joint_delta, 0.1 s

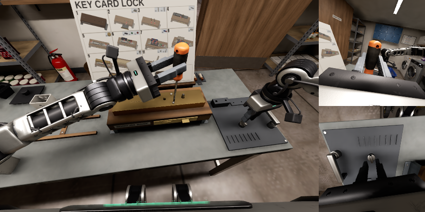R joints 66 78 -81 115 -101 79 22, 361 -351 56, 0 0 -100, -27 96 0, 22. L joints 41 40 -62 124 27 -1 -151, 392 -54 279, 33 -92 21, -94 -34 0, 33. Torso joints 391. Base. Head -1 53. Camera 114 -2 467, 60 -1 -80, -2 -100 0

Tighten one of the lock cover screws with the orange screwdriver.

R497502498498498496494500 L500500500500500500500490 B500500500
